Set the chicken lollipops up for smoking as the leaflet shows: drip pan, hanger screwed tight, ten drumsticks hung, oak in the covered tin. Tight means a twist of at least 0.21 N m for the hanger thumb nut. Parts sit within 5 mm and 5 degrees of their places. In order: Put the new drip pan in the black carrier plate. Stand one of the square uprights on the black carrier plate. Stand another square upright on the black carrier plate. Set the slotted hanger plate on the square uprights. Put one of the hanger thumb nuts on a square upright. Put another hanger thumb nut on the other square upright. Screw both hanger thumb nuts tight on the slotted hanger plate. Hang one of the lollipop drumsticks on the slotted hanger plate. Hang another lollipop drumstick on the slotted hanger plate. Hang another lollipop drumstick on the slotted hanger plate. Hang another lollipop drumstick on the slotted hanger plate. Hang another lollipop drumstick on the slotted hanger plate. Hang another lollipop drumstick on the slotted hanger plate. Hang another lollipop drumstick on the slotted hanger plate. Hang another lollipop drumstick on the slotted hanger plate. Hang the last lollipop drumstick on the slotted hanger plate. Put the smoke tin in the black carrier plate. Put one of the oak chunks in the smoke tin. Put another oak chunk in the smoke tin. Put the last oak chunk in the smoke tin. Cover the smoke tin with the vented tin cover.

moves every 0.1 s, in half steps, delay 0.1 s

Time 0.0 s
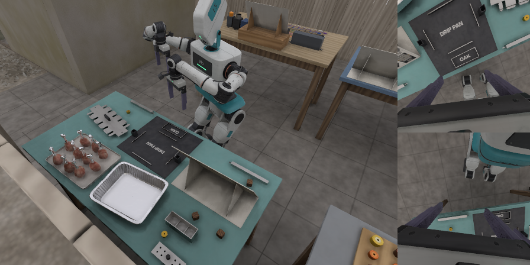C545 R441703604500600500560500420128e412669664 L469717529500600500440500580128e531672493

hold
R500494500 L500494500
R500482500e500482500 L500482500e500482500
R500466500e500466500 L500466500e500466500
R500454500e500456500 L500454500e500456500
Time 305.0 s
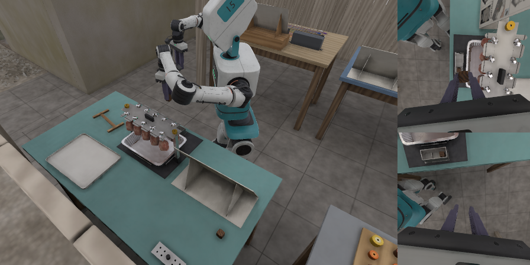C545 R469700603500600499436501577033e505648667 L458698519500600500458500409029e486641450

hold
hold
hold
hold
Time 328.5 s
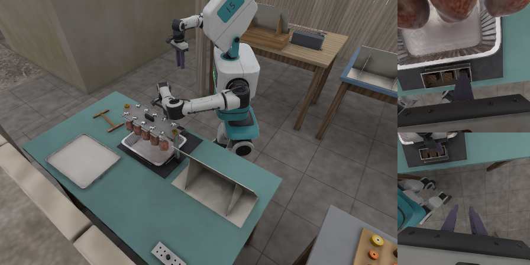C545 R469700604500600500437501578033e506649667 L449761535500600500419500558000e475677466

L500512500
L500512500
L500510500
L500510500
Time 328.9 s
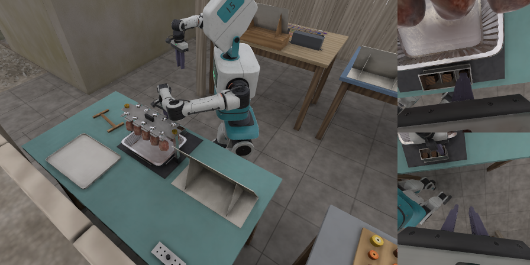C545 R469700604500600500437500578033e506649667 L449763535500600500419500558000e475679466

L500500500
hold
hold
hold
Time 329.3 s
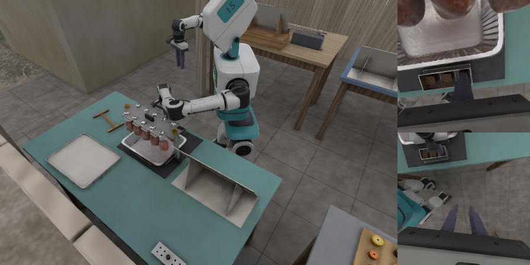C545 R469700604500600500437500578033e506649667 L449763535500600500419500558000e475679466

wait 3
L500502500
hold
L500504497500504500500
L504504495500508500500
L505504494500508500500
L504504492500508500500
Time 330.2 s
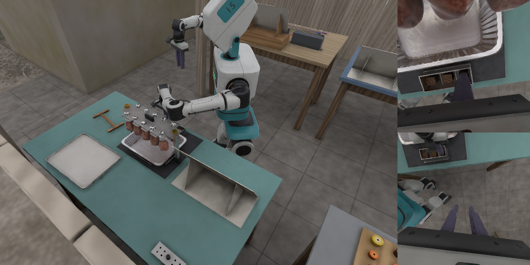C545 R469700604500600500437500578033e506649667 L450763534500600500421500562000e475678465

hold
L502502496
L500490497
L504478495
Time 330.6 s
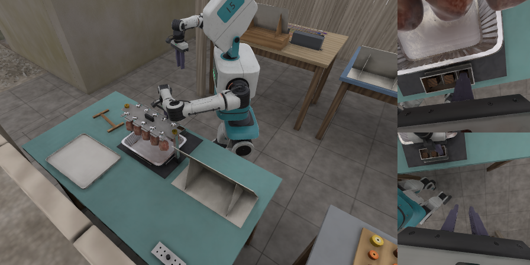C545 R469700604500600500437501578033e506649667 L450763533500600500423500563000e475678464

L516480489
L534492479500498500500
L549498466500496500500
L562500456499494498500
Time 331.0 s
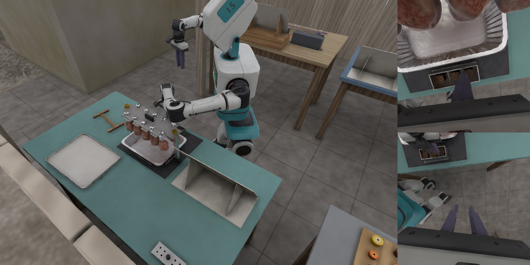C545 R469700604500600500437501578033e506649667 L456760530499600500422499562000e476676461

L565502454499494498500
L562502456500494500500
L546508468500496500500
L526512482499498498500
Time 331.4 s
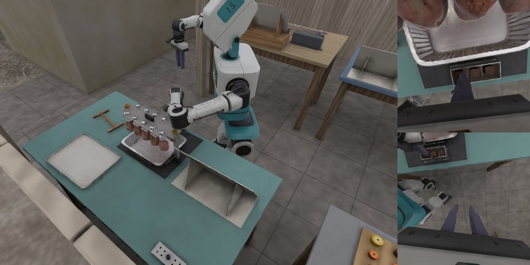C545 R469700604500600500437501578033e506649667 L469760520499600501419499559000e480676449

L511508492
hold
hold
hold
L500504500
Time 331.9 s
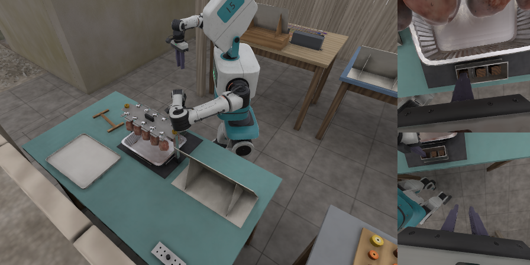C545 R469700604500600500437501578033e506649667 L471762519500600500419500559000e481676446

L500508500
L500510500500498500500
L500512500
L500512500
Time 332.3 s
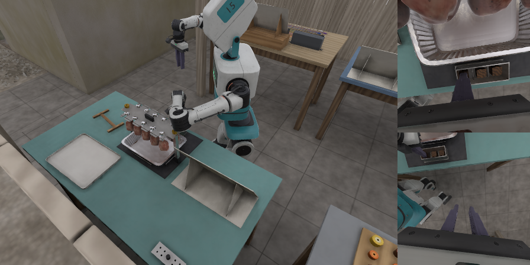C545 R469699604500600500437500578033e506649667 L471763519500600500418500558000e481677447

L500500500
hold
hold
hold
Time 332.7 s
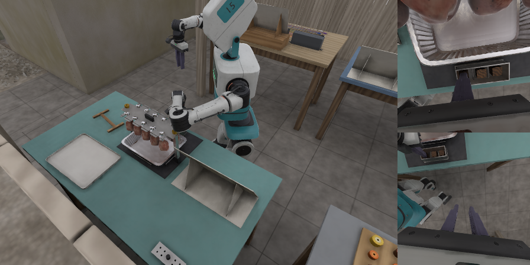C545 R469700604500600500437500578033e506649667 L471763519500600500418500558000e481677447

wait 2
L500502500
hold
L498504501500502500500
L497504502500504500500
L495504503500506500500
L495504503
L495504503500502500500
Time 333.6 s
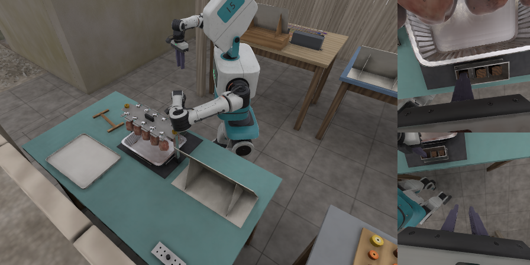C545 R470700604500600500437500578033e506649667 L471763519500600500420500560000e481677447

L497500502
L497480500
L500456500
L500444500
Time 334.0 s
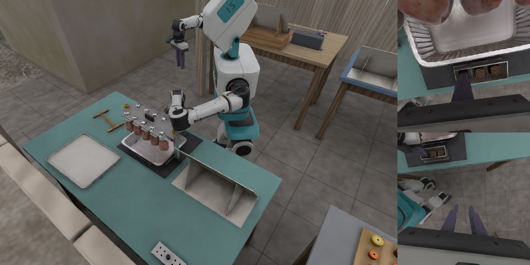C545 R469700604500600500437501578033e506649667 L470760519500600500421500561000e481675447

L500446500
L500466500
hold
L500500500
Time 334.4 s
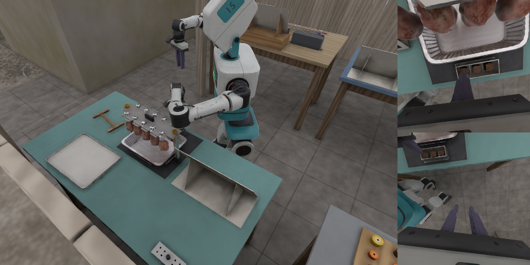C545 R469700604500600500437501578033e506649667 L470751519500600500421500561000e481671446

hold
hold
B500500496
B500500483
B500500465
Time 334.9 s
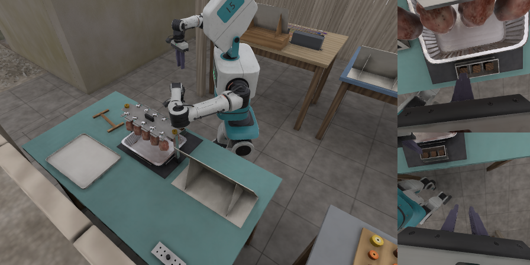C545 R471699605500600500439500579033e509649668 L470751521500600500422500562000e479671448

R502500503 L500500503 B500500449
L500500503500502500500 B500500440
R501500502 B500500438
B500500442
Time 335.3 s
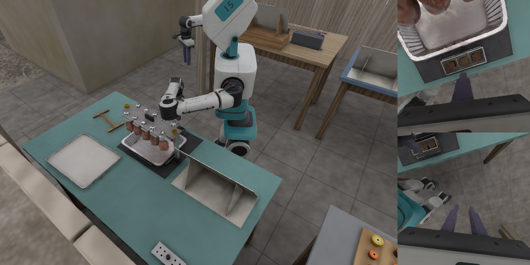C545 R483700620500600499453501588033e532649675 L468751537500600500434500575000e464671463

B500500451
B500500466
R499500498 B500500484
R498500497 L500500497 B495500496
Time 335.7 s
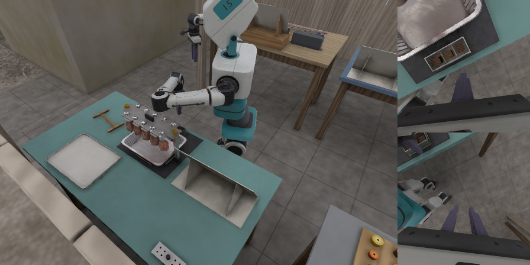C545 R492700628500600499463501593033e546649677 L468751547500600500443500582000e456671474

B485500498
L502498499 B473500494
B462500490
B452501487
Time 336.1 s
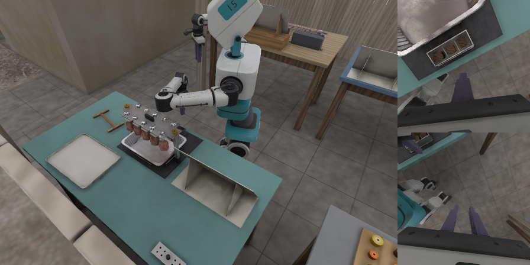C545 R503700626500600499465501594033e558649675 L478751546500600500444500583000e465671473

B445501485
B440501484
B437501484
B437501484
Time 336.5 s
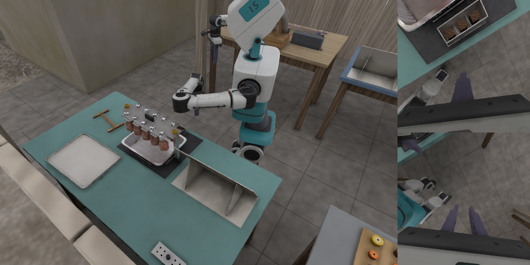C545 R533700622500600499469501595033e590649668 L503751543500600500448500586000e487671471

B439501484
B443501485
L498500501500498500500 B450500487
B459500489
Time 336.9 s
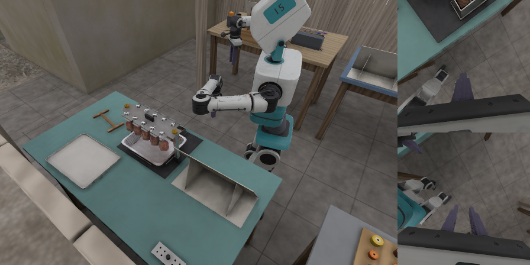C545 R562699617500600500474500596033e620649660 L528751539500600500452500588000e509671468

B470500492
L497502500 B481501495
hold
B506500508
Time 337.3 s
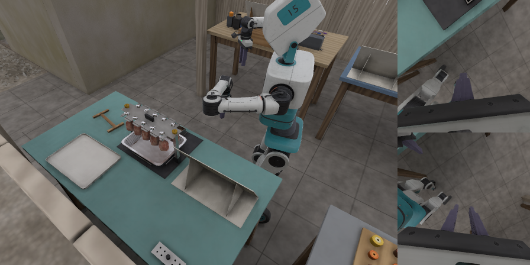C545 R572699614500600500475500597033e631649657 L537751537500600500453500588000e516671466

B520500523
R494502502 B532501539
B542502551
R496500498 L498502497 B549502561
